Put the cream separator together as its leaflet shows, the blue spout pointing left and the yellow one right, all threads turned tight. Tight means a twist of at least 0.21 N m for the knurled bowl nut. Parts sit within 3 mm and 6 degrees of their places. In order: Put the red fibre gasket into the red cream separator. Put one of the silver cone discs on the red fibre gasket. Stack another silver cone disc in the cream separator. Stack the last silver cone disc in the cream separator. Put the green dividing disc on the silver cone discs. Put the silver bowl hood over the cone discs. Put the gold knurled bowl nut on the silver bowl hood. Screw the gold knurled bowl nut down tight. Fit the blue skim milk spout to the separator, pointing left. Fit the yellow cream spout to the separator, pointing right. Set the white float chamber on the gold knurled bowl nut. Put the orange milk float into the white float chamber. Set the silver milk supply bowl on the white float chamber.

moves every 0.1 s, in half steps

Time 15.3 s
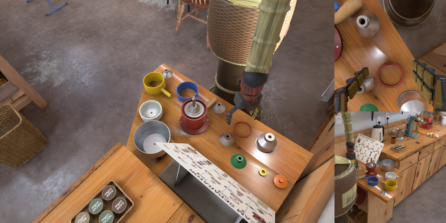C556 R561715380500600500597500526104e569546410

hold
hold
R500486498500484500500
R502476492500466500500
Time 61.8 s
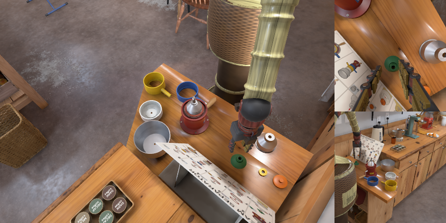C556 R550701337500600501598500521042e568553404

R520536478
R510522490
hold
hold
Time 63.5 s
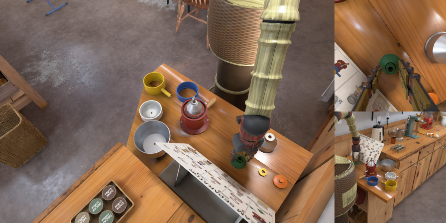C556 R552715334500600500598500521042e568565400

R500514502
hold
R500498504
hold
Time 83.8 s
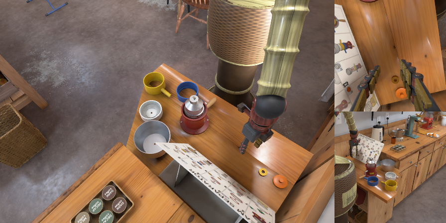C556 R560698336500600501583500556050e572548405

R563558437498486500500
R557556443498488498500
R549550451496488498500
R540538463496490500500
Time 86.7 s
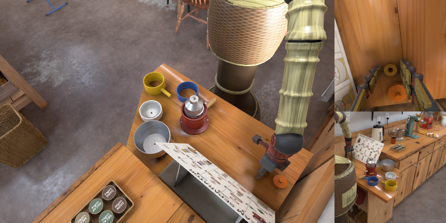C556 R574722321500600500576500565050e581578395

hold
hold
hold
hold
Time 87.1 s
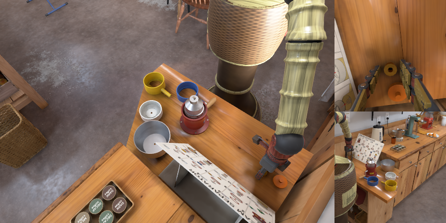C556 R574722321500600500576500565045e581578395

hold
hold
hold
hold
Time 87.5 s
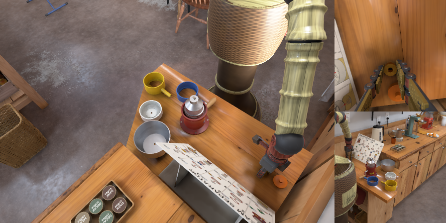C556 R574722321500600500576500565030e581578395

hold
R496484506500498500500
R490462512500494500500
R474438526500484500500
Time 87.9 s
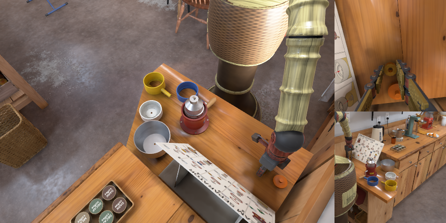C556 R572717322500600500574500568030e581574395

R457426547500470500500
R443426563500458500500
R435428567502454500500
R433430569502454500500
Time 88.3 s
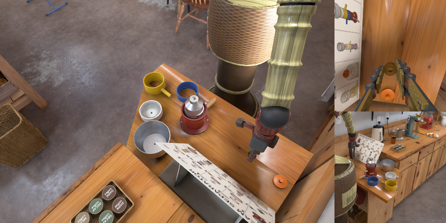C556 R560703335500600499551501586030e574556402

R433434569502454500500
R433434569502452500500
R433436569502452502500
R433436569502452502500
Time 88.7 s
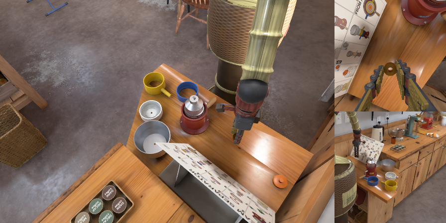C556 R546690348500600499518501598030e566540411

R433438573502452500500
R431438571502450500500
R429438571502450500500
R429442573502450502500
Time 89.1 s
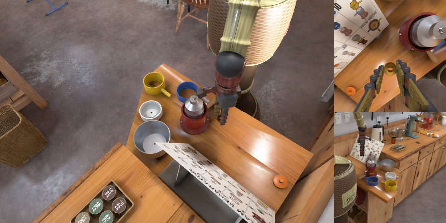C556 R532677363500600499483501599030e559528423

R429444573502450502500
R429446575502450502500
R427448575502448500500
R431460573502450500500
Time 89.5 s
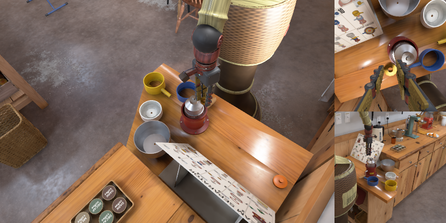C556 R517667378500600499448501586030e553518435

R437476563502456500500
R457498545502470502500
R478516520502486502500
R496522506
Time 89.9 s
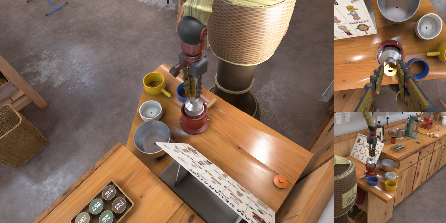C556 R509668386500600500434500575030e548517439

hold
hold
hold
hold
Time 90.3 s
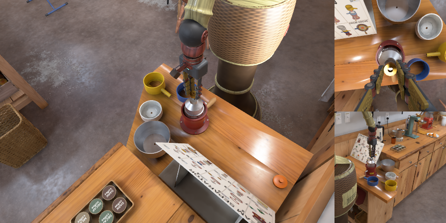C556 R509669386500600500434500575030e548518439

hold
hold
R502498500
R502498500
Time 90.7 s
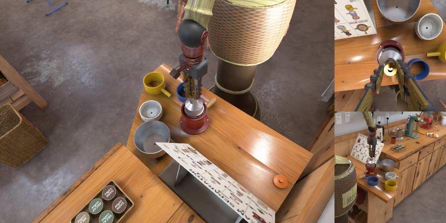C556 R509669385500600500434500575030e548518439

hold
hold
R502498502
R502502502
R502506502
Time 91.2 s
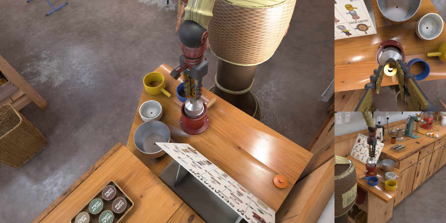C556 R510670385500600500434500575030e547518438

R502506502
R502506502
R502506502
R500508502
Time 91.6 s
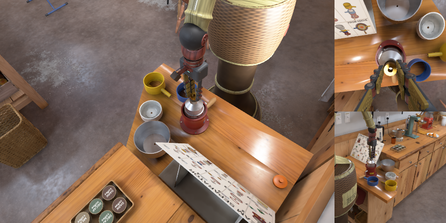C556 R510672385500600500434500575030e547520437

R500508502
R502508502
R502492502
hold
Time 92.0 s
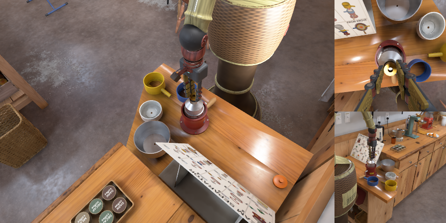C556 R509673386500600500434500575030e547520437

hold
hold
hold
hold
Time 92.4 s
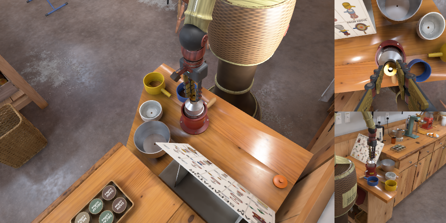C556 R509672385500600500434500575030e547520437

R502494502500546500490
R502498502500592500500
R500500500500612500500
R500498502500612500500
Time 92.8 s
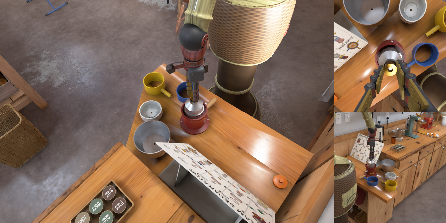C556 R509672385500600500491500600030e547520437

R502498502500612500500
R502496502500614500500
R502496502500614500500
R502496502500614500500
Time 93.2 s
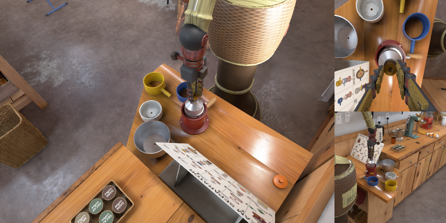C556 R509672386500600500567500574030e547520437

R502498502500614500500
R502498502500614498500
R502498502500614498500
R502496502500614500500
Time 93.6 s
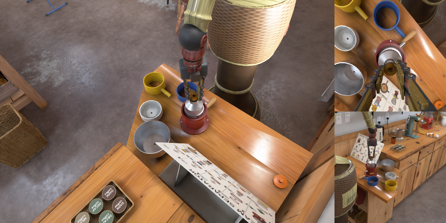C556 R509673386500600500600500500030e547520437

R502496502500614500500
R502496500500614500500
R502496500500614500500
R502496500500614500500
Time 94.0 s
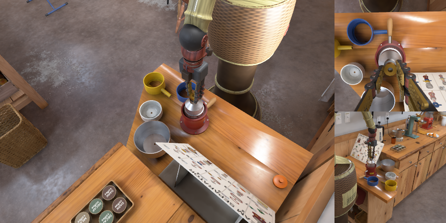C556 R509672386500600501568501426030e547520437

R502496502498614500500
R502498502498614500500
R502498500500614500500
R502496500500614500500
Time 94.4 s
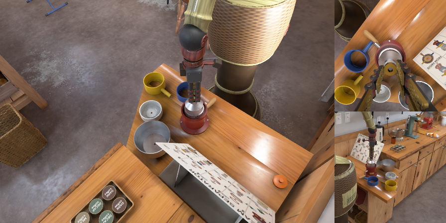C556 R509673386500600500491500400030e547520437

R502496500500614500500
R502496500500614500500
R502496500500614500500
R502496500500614500500
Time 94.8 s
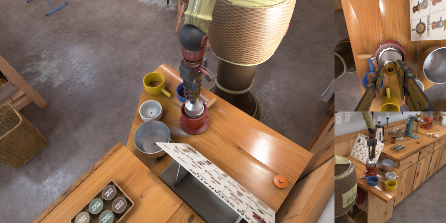C556 R509673386500600500421500439030e547520437

R502496500500616500500
R502496500500616500500
R502496500500614500500
R502496500500606500500
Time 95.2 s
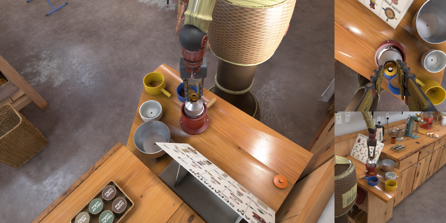C556 R509673386500600500402500518030e547521437

R502496500500568500500
R502496500498526500500
hold
R502494500500500500500
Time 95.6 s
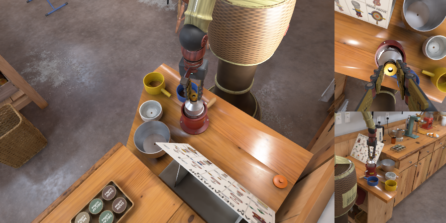C556 R509673386500600500407500538030e547520437

hold
hold
R502496502
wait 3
R502496502500500500510
R502496502500500500509
hold
hold
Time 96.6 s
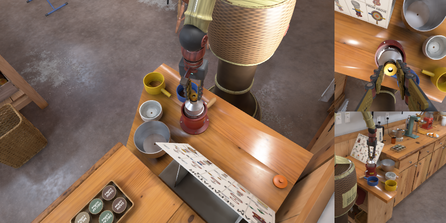C556 R509673386500600500407500538030e547520437

hold
hold
R502498502500498500500
R500498502500464500500
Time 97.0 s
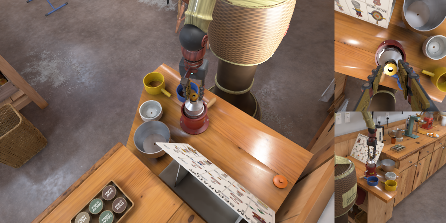C556 R510673386500600500407500537039e547520437

R500496500498418500500
R500496500498392500500
R502496502500386500500
R502496504500386500500
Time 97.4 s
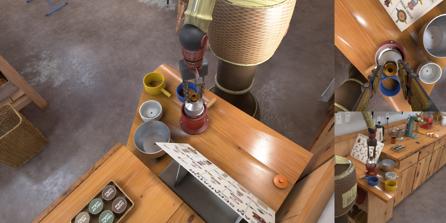C556 R510673385500600500405500470039e547520437

R502496502500386500500
R500498502500386500500
R500498502500386500500
R500496502500386500500
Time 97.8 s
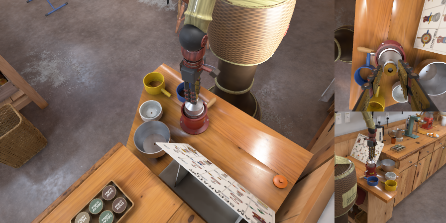C556 R510673385500600500458500409039e547521437

R502496502498386500500
R502496502498386500500
R500498502500386502500
R500496502500386502500
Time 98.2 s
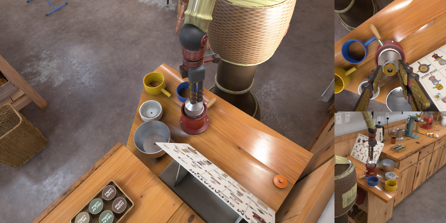C556 R510673386500600500539500408039e547520437

R502496502500386500500
R500496502500386500500
R500498502500384500500
R500498502500384500500
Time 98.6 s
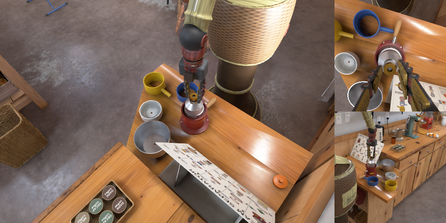C556 R510673386500600500595500467039e547521437

R502496500500386500500
R500496500500386502500
R502496502498386502500
R502498502498386500500
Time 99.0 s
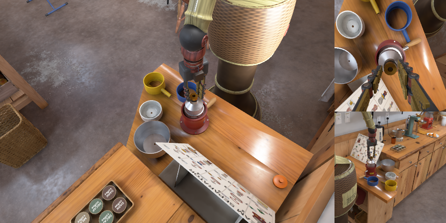C556 R510673385500600500588500548039e547520437

R500496502500386500500
R500496502500386500500
R500496502500386500500
R502498502500386500500
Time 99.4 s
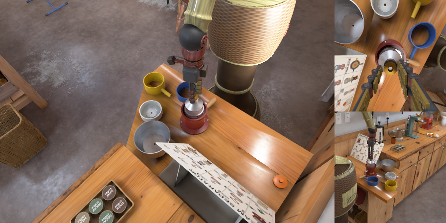C556 R510673385500600500523500597039e547521437

R502498502500386502500
R502496502498386502500
R502496502498388500500
R500496502500424500500
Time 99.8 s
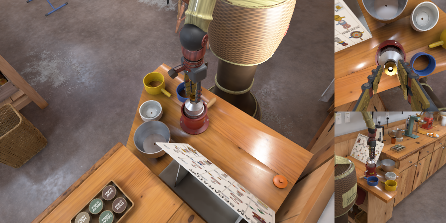C556 R510673385500600500444500583039e547520438

R500498502500468500500
hold
R502496502500500500500
R502496502500500500461
hold
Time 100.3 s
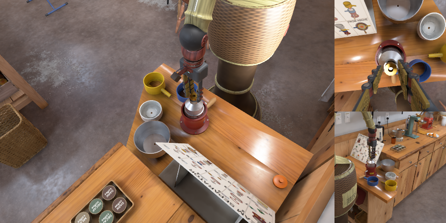C556 R510673385500600500433500574039e547520437

hold
hold
hold
hold
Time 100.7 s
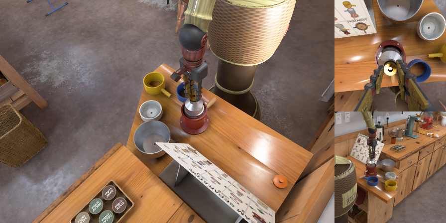C556 R510673386500600500433500574031e547521437

hold
hold
R502496500500504500500
R502496500500538500500
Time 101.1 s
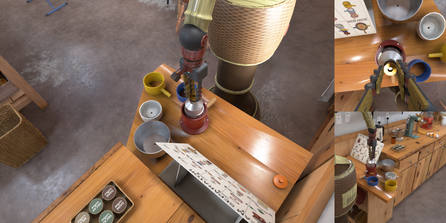C556 R510673386500600500434500575030e547521437

R502496500500582500500
R502496500500608500500
R502496500500614500500
R502496500500616500500
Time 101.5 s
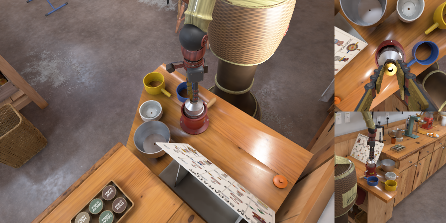C556 R510673386500600500496500600030e547521437

R502496500500616500500
R502496500500616500500
R502496500500616498500
R502496502500616498500
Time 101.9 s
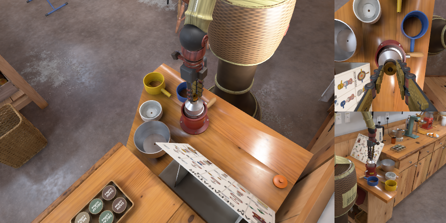C556 R509673386500600500572500570030e547521437

R502496502500614500500
R502496502500614500500
R502496502500614498500
R502496502500616498500
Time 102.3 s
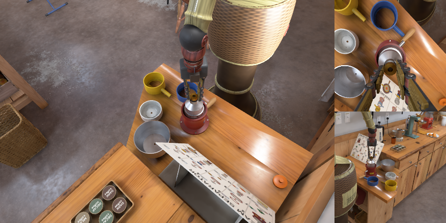C556 R509673385500600500600500494030e547521437

R502496502500616500500
R502496502500614500500
R504496502498614500500
R504496502498616500500
